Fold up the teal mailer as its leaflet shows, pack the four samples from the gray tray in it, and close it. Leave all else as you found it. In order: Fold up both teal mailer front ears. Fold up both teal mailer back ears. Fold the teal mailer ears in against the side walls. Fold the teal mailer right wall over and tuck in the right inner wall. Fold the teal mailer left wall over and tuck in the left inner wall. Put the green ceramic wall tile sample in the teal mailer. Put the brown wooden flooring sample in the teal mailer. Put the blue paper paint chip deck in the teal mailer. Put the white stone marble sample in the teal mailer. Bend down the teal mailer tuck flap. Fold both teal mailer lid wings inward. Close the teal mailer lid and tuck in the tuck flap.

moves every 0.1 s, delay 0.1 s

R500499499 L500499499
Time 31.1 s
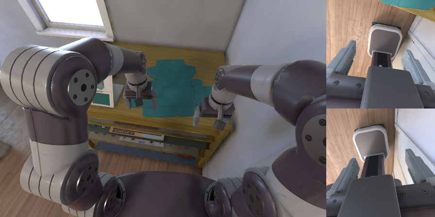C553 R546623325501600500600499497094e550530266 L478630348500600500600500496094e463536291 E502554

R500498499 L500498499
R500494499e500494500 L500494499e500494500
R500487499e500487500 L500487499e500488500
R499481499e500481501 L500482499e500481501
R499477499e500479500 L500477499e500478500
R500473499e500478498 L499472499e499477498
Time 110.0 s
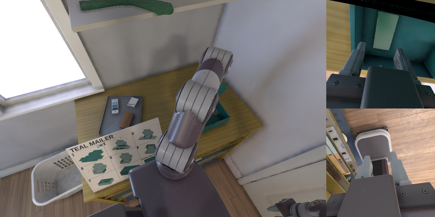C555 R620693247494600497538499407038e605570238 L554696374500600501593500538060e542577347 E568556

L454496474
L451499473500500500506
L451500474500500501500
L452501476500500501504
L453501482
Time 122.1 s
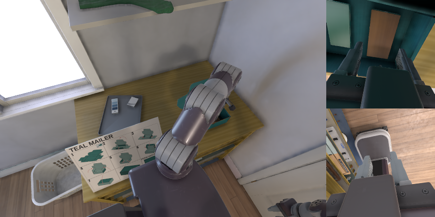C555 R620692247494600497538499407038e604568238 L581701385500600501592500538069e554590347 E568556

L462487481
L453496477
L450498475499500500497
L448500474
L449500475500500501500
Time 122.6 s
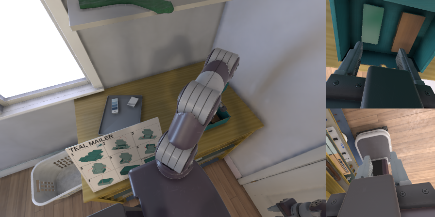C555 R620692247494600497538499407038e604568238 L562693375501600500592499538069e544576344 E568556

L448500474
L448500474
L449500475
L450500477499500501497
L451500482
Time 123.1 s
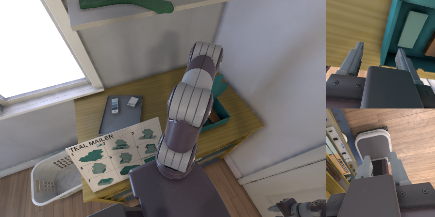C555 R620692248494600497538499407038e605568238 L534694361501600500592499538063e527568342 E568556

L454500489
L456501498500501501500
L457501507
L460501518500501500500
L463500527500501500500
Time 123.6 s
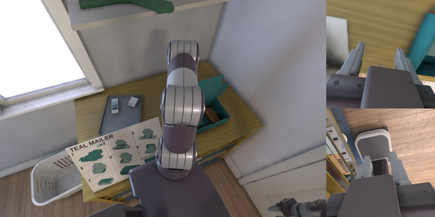C555 R620692248494600497538499407038e605568238 L512694360500600500593500537063e510569345 E568556

L465500534501502501500
L465501539501502501500
L464502538501502501500
L462502534501502501500
L459502529502502501500
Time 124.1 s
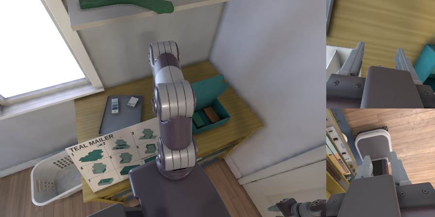C555 R620692248494600497538499407038e605568238 L496695376501600500594499534063e500573349 E568556

L455503524502502501500
L452504518502502501500
L449504513503503502500
L447505508504503502500
L445506504504503502500
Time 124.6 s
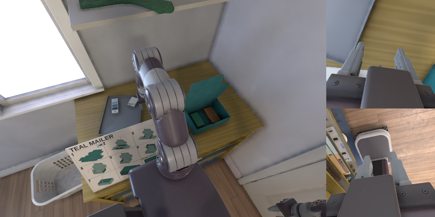C555 R620692247494600497538499407038e605568237 L473697387500600503595499530063e487581351 E568556

L444506502503503501500
L443505502503503501500
L442506502504502502500
L443506502504502502500
L444506501503503502500
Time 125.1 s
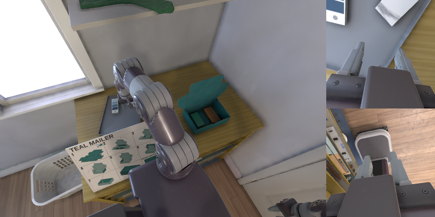C555 R620692247494600497538499407038e605568237 L442701389498600509597499525063e468592347 E568556

L448505501503503502500
L457504501503502502500
L468503500
L482501500502501501500
L493500500
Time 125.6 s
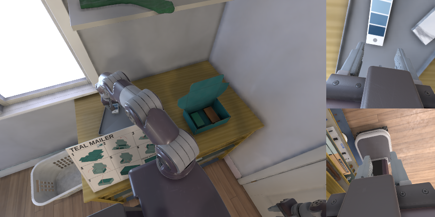C555 R620692247494600497538499407038e606568237 L421704390498599513598500521063e460602344 E568556

hold
hold
L499508505
L497517511
L497523513
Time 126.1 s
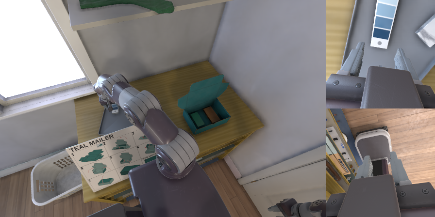C555 R620692247494600497538499407038e605568238 L419705391497599514598500521063e458605344 E568556

L497524512500500500497
L499523507
L500519502
L500512499
L500506499
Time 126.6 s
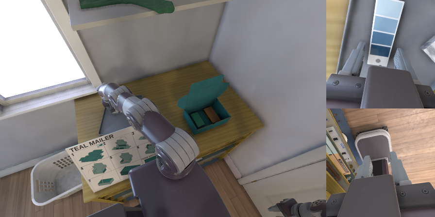C555 R620692247494600497538499407038e606568237 L418717395498599513598500521060e459622345 E568556

hold
hold
hold
L500499499500500500486
hold
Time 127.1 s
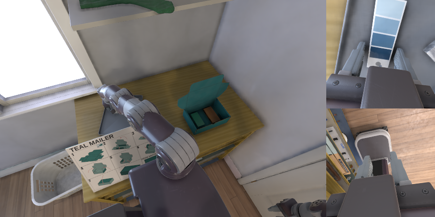C555 R620692247494600497538499407038e606568237 L418719396497599514598500521060e460625345 E568556

hold
hold
L501499499500500500485
hold
L501497499
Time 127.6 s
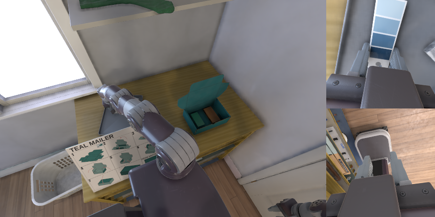C555 R620692247494600497538499407038e606568237 L418719396497599514598500521043e460625345 E568556

L501492499
L500485499500500500490
L501481498
L500481498
L501488499
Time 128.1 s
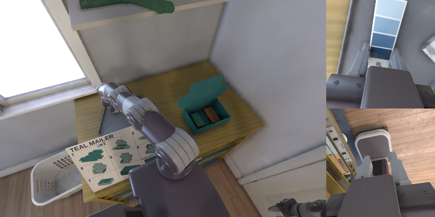C555 R620692247494600497538499407038e606568237 L418715395497599513598500521043e459619345 E568556

hold
hold
L500499499
hold
hold
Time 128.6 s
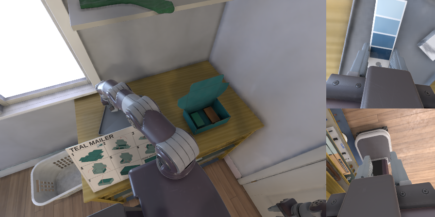C555 R620692247494600497538499407038e606568237 L418712395498599513598500521043e459617345 E568556

hold
hold
L502487499
L506477498
L520475497499499500500
L538482494498498499500
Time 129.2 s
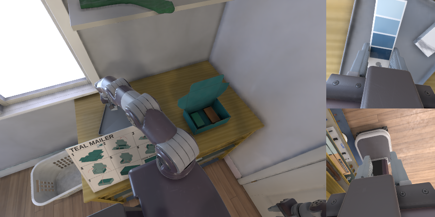C555 R620692247494600497538499407038e606568237 L421705395497599513598500521043e461607346 E568556

L550486493497498499500
L555490492497498499500
L557492492497497499500
L557492492497497498500
L557492492496497498500
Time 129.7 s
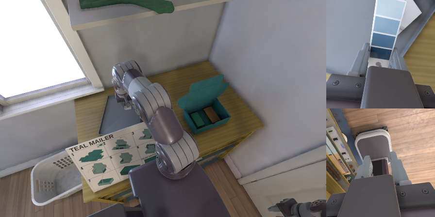C555 R620692247494600497538499407038e605568237 L448700392497600509597500526043e474589349 E568556

L557493491496497498500
L557493491497497498500
L555492489497497499500
L552493485497498499500
L549494481498498498500
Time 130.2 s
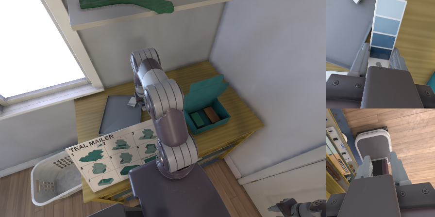C555 R620692247494600497538499407038e605568237 L474697388498600503595501531043e487581351 E568556

L546494476498497498500
L542495471
L539496465499498499500
L536497460499498499500
L533497456499498499500
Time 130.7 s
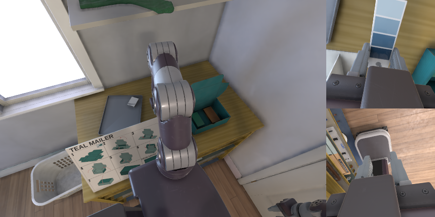C555 R620692247494600497538499407038e605568238 L498695372499600501594500535043e503572348 E568556

L531497454499498499500
L531497456
Re501500500 L532498462500499500500e524495482
Re502500500 L535498471500499500500e528499478
Re502500501 L539498481499499500500e530500482
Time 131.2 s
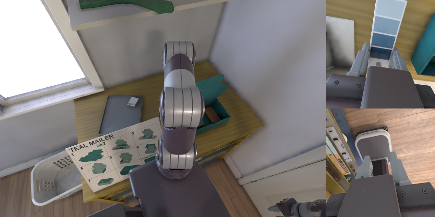C555 R620692247494600497538499407038e605568238 L514694354500600501593500537043e512568342 E568556

L542498493499499499500
L545499504
L548499514
L550498521
L551498523
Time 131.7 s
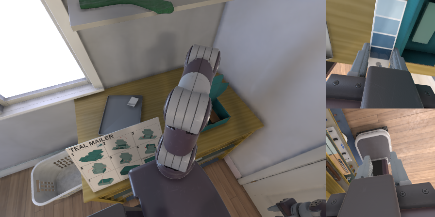C555 R620692248494600497538499407038e605568238 L536694355499600500593501538043e528569337 E568556

L552498524
L552498525
L551498525501500499500
L552498524503499500500
L552498524505498501500
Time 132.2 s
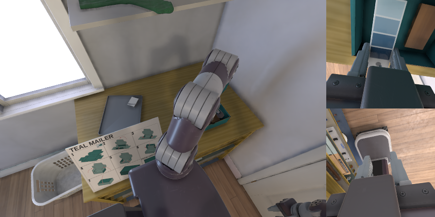C555 R620692247494600497538499407038e605568238 L565694370499600501592501538043e546576339 E568556

L549500522507497502500
L544504520509497503500
L531517515508497502500
L518529510506498501500
L507537506
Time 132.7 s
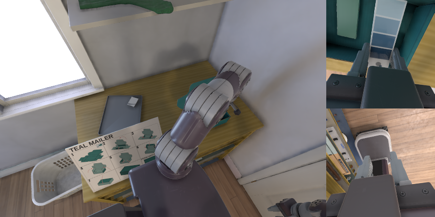C555 R619692248494600497538499407038e605568238 L582699379494599511590501543043e556585339 E568556

L502537504
L499529502
L499519500
L499509499
hold
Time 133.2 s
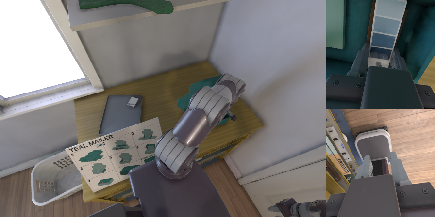C555 R620692247494600497538499407038e605568238 L584714380494599512590500543043e560600342 E568556

hold
L499499499500500500510
L500499499500500500509
hold
hold
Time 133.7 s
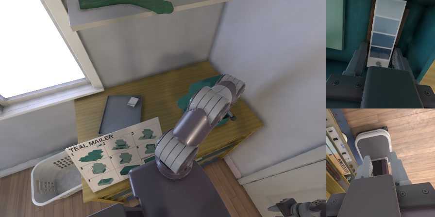C555 R620692247494600497538499407038e605568238 L584714380494599513590500543052e560601342 E568556

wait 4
L498498499
hold
hold
hold
L500487498
L500474498
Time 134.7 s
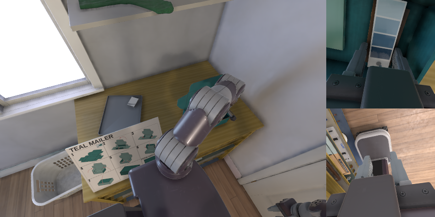C555 R620692247494600497538499407038e605568238 L583714380494599513590500543052e560599342 E568556

L499460498
L495454497499500500500
L484461493497501499500
L471474489494502498500
L458488484492503497500
